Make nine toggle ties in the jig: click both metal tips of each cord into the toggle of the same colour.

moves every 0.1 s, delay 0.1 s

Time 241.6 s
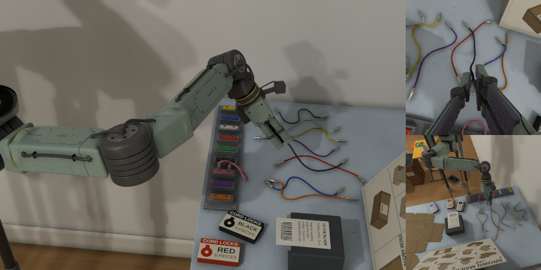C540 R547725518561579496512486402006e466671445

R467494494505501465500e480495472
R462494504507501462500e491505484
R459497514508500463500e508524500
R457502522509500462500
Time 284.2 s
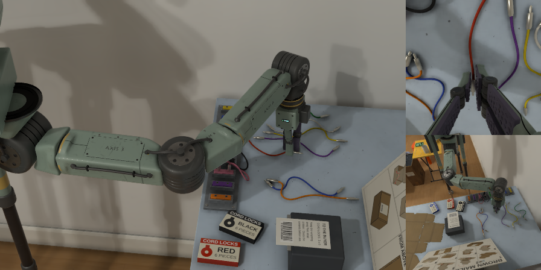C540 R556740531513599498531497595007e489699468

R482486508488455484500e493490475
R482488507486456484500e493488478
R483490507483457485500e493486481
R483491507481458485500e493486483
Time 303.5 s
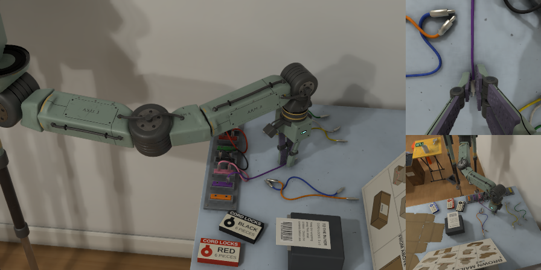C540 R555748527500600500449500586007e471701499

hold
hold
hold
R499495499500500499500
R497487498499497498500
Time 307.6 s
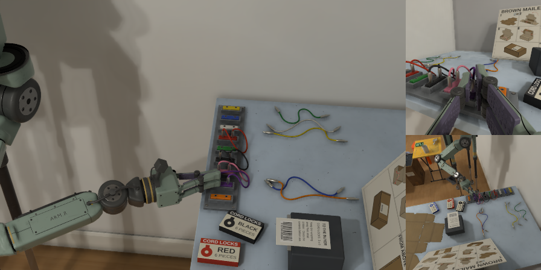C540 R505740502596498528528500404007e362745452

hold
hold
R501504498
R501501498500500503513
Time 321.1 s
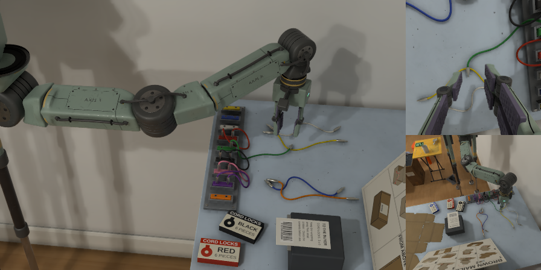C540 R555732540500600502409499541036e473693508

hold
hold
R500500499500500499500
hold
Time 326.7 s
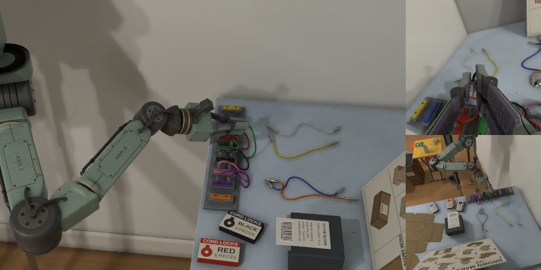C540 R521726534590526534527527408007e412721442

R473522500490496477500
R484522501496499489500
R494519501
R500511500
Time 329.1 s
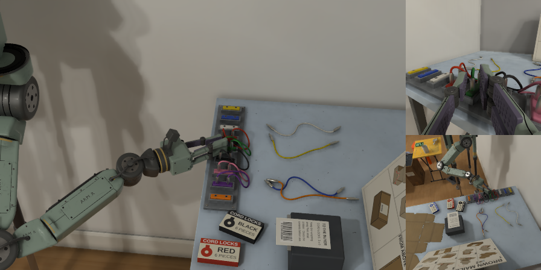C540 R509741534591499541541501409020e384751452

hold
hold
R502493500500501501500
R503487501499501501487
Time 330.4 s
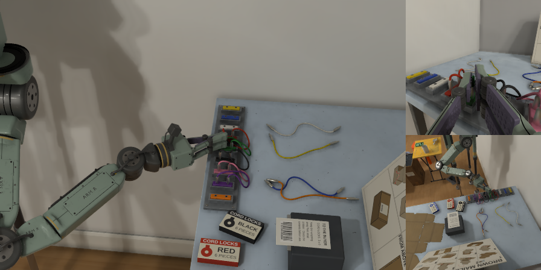C540 R510738535591501541541500409005e387747450

R501508499
R501508498
R502510498
R502511498
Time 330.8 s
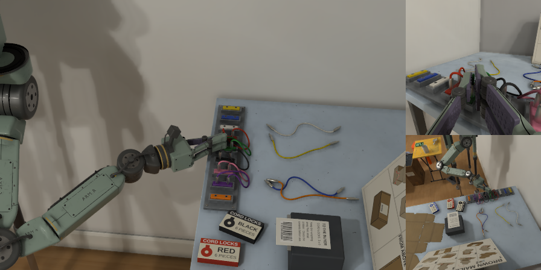C540 R510739535591499541541500409004e386749451

hold
hold
R502505499
R501500499499501503514
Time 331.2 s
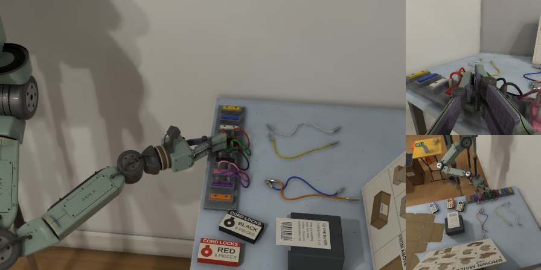C540 R510739535591498541541500409004e386750452

R501499500
hold
R500499500500500500500
hold
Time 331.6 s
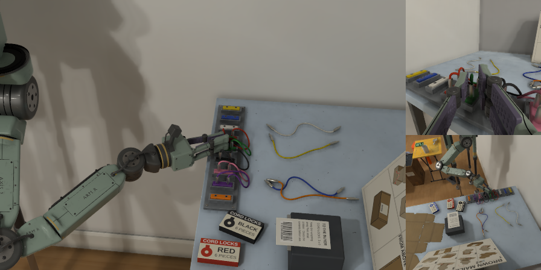C540 R511739535591501540540501409019e387748450

hold
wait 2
R494497497499500502500
R489492494497500506500e500472482
R494483493494500514500e520442470
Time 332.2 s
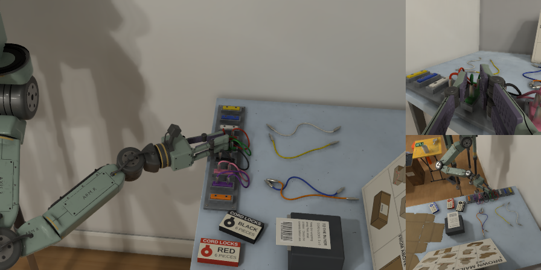C540 R510738534591502540540501409020e387746449

R502477496491501521500e542416468
R506474498489502526516e552402477
R514481496489506528500e556414495
R522486494489510531500
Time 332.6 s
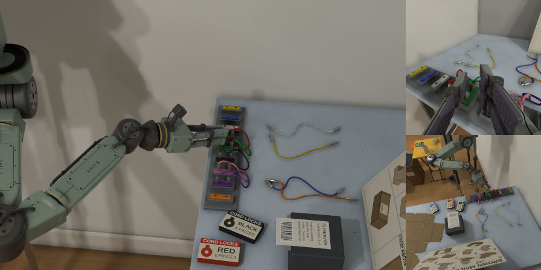C540 R509729532587532537539501408020e401714438

R528489491489513533500e564431523
R533492485490516536500e564449534
R536498481492517539500e563460542
R536501479495516536500e554470543
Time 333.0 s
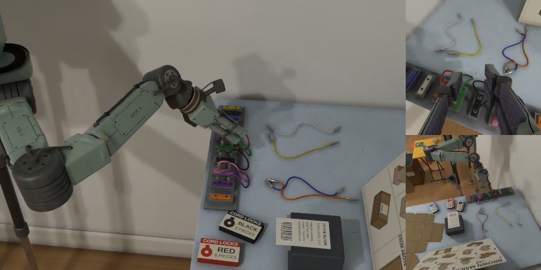C540 R521724527566574514521500402036e427684446

R534504477498515532500e548484543
R533508476499513529500e543494543
R532514477500510525500
R530521478500507520500
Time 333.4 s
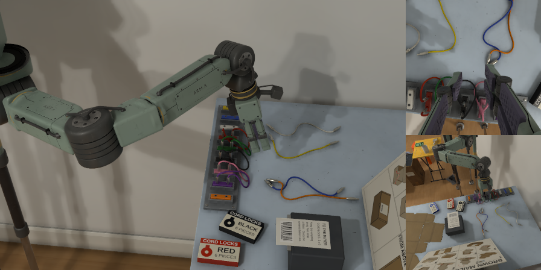C540 R536725518523597501500501400036e449676465

R526524480500505516500e530510540
R519521485500503508500
R512514490499501502500
hold
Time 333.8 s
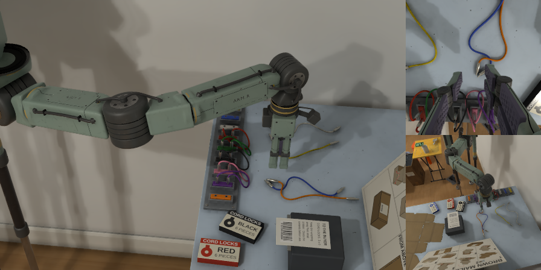C540 R547732511500600501493501400036e462680481

hold
R500502498
R500501499500501500500
hold
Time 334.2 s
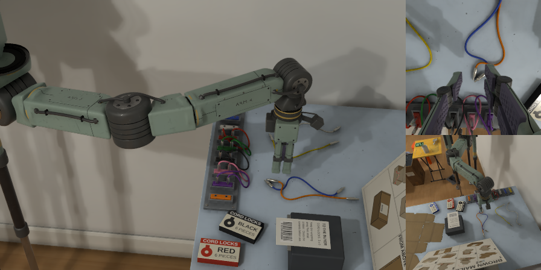C540 R548734510500600500493500400036e462681482

hold
R502505500498507493494
R504510500497513486500
R504512501497514484500
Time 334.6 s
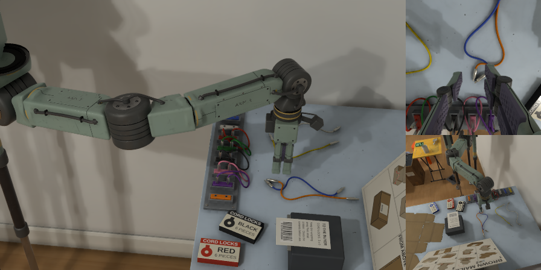C540 R548735510503600499488499401035e461681480

R503513502498511485500
R502518501499506490500e492503487
R501523500e497507494
R500518500
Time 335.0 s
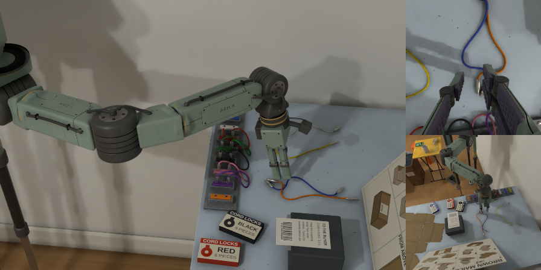C540 R550741511523597493472500404030e456682472

R499509499
R494502498
R490501497500500501500
R493501497500500502500
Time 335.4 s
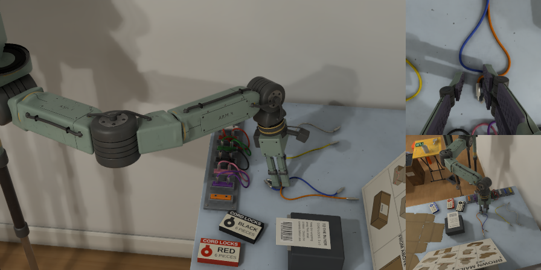C540 R549746510524597493472500404030e455684470

R498501498501500504487
R502502498503500509500
R503502496504501511500
R502501498503502509500
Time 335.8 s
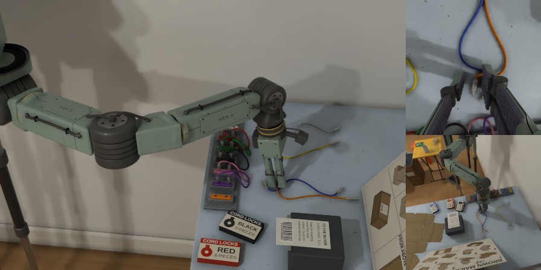C540 R547747509517598495472500404025e456685471

R500501499501503505500
hold
R500501500500501501500
hold
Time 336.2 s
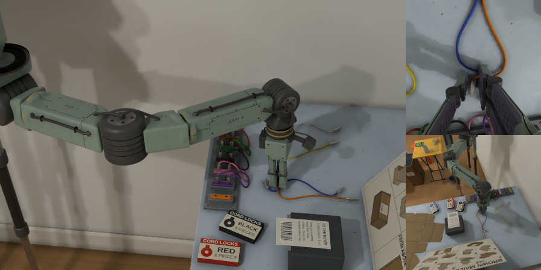C540 R548747508508600498469500405017e459686475

hold
hold
hold
R498501500500511500500e498496499
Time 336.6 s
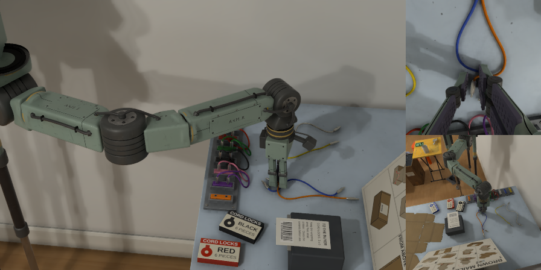C540 R548747508507600498468500405017e459686476

R497502500500521500497
R498502500500516500500
R499503500500506500484
R500503500
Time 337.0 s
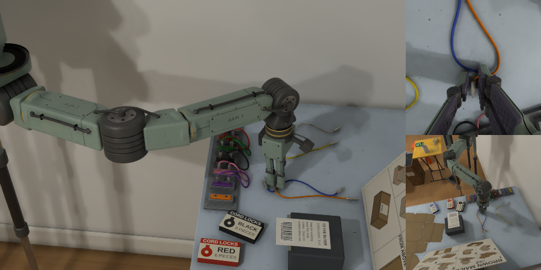C540 R547747508507600496450500413014e459685476

hold
hold
hold
hold
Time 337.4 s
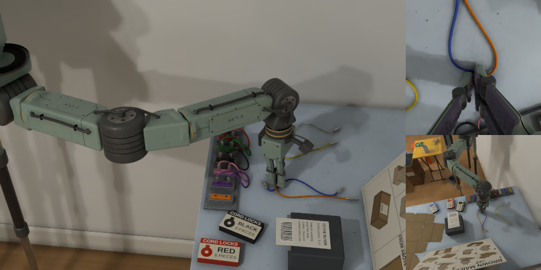C540 R547748508507600496450500414003e459685475

hold
hold
hold
hold
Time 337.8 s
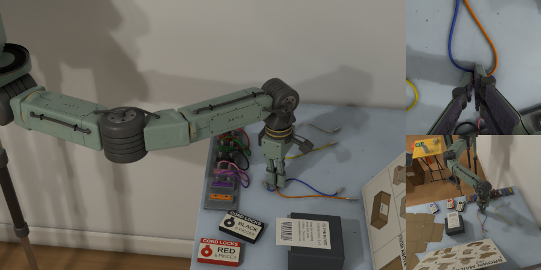C540 R547748508507600496450500414002e459685475

hold
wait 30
R500497502501504500500
R500494505502509501500
R499493510503520502500
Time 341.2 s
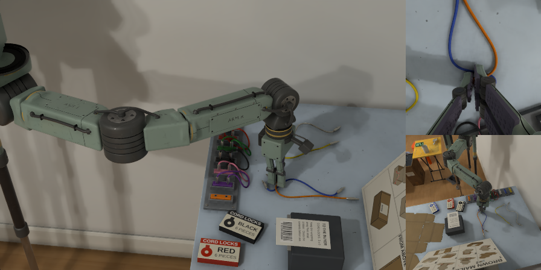C540 R547747508507600496448500415002e459685476

R498496515503531502500e505497509
R497500518503537503500e504495510
R497503518503536503500
R498506512502526502500
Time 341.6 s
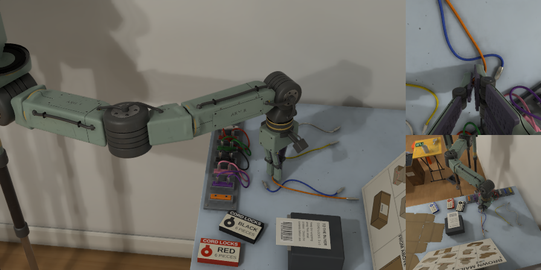C540 R546746514503600499418501442002e461684479

R499507507501514501516
R499504503500506501500
R499500501500502501524
R499495500
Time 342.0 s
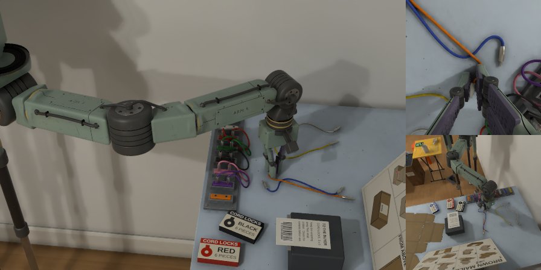C540 R545747518500600500406500466012e463685481

R499489501501502500514
R499484503501513499500
R499485504500523500500e498488502
R499492503500518500500e500492502
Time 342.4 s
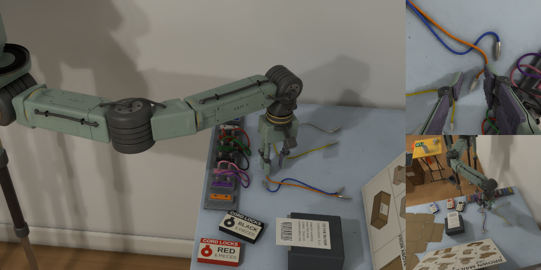C540 R545743519500600500403501474034e462683481

hold
hold
hold
hold
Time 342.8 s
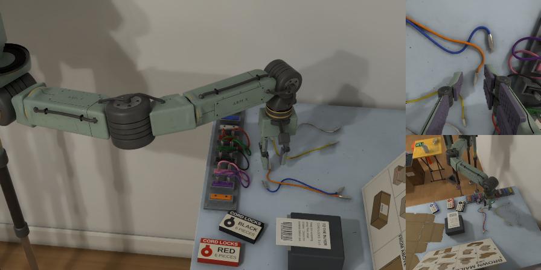C540 R545741519500600500400501490034e462681481

hold
hold
R495506500500512501488
R492512499499523501500
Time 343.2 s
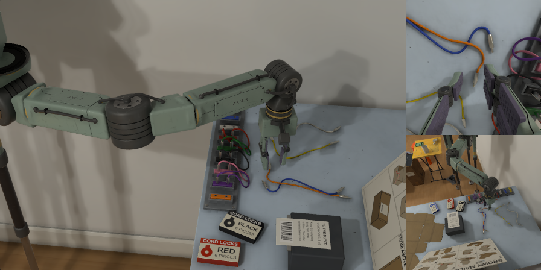C540 R545741519500600500401500490034e462681482

R494515499499518500500
R498514500500506500500
R499510500
R500507500500500500497e500500500
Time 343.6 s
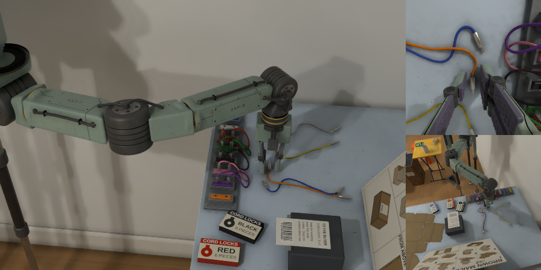C540 R542746519500600500401500512022e461683479

R501503500500500500500
R502502500500500500480
hold
hold
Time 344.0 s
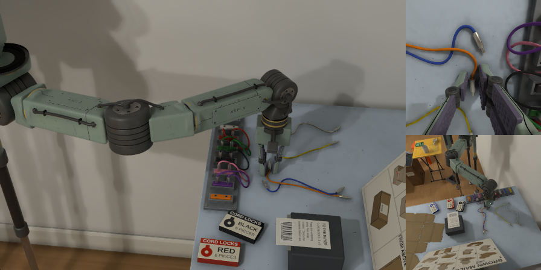C540 R543748519500600500401500513015e462683480

hold
hold
hold
hold
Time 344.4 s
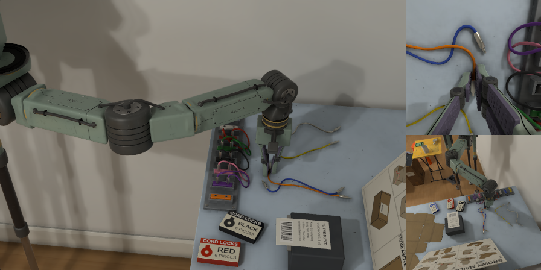C540 R543748519500600500401500513007e462683480

hold
R500495500
R500487498500498499500
R500473490499491492500
R499463481497483485500e474476470
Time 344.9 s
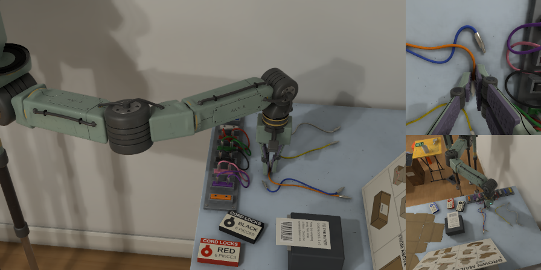C540 R543746519500600500401500512007e461682479

R497461471494475477500e460474457
R495465466490469473500e448480450
R493469464486466470500e441487449
R490473467483466470500e439493455
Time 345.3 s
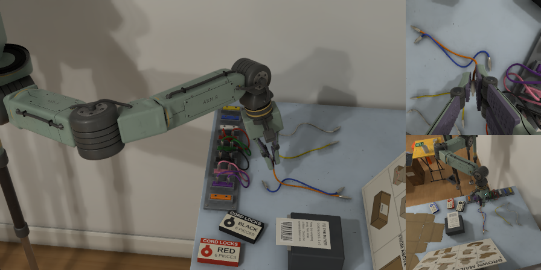C540 R542730508532595496408530476007e445673462

R486478472480469471500e438498461
R483479476478471470500e437503467
R478482482475473470500e437511471
R473485486473476469500e438526474
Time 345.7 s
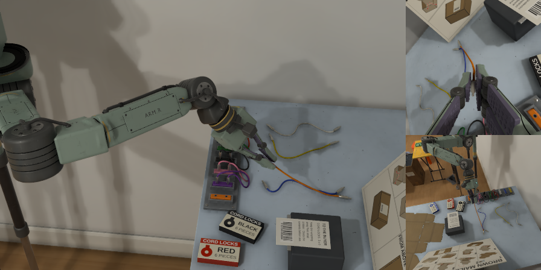C540 R536719495572569496450548428007e418671445

R471491492472481469500e443545476
R470496496473485471500e449563482
R470508498475490472500
R471520499479494474500
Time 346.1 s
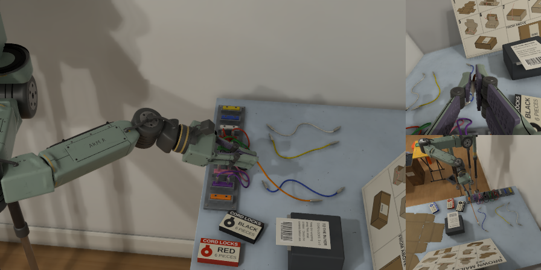C540 R524715491595530501493524403007e394688435

R473530501483497477500
R480537502490499487500
R488539502497500496500
R494531500
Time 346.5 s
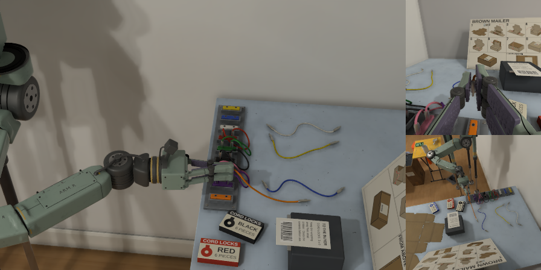C540 R512726491600500503503500400007e375725440

R498520499
R500509500
hold
hold
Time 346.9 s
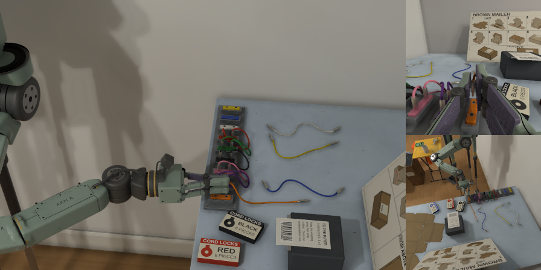C540 R511735491600500503503500400007e371734444

hold
R500504499
R500508498
R500510498
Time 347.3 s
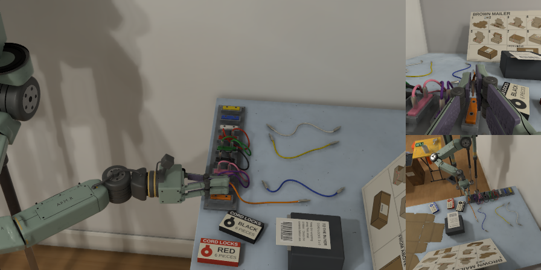C540 R511736491600500503503500400007e371734444

R500508500
R500509500
R500511500
R500513499501500501500
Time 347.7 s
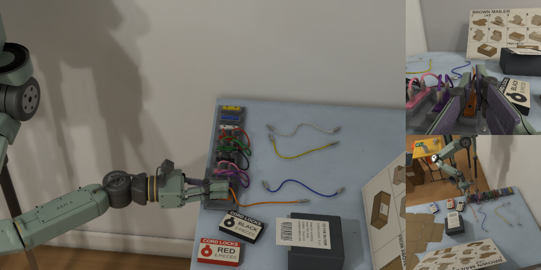C540 R510739491600499503503500400007e370737446

R501514499
hold
R501507499500500502500
hold
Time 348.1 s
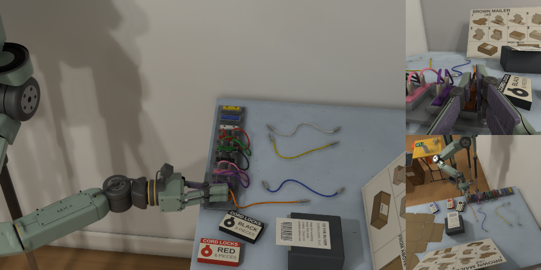C540 R510741491600498503503500400007e369740448

hold
R501504499
R501501499500500502513
hold
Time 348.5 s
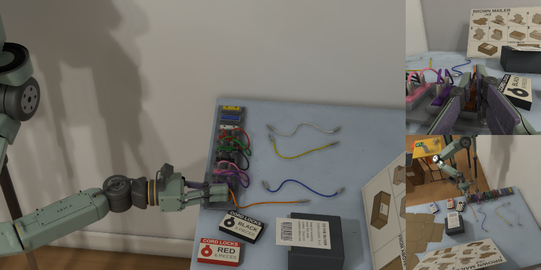C540 R510741491600499504504500400007e369740447

hold
hold
hold
R500499500
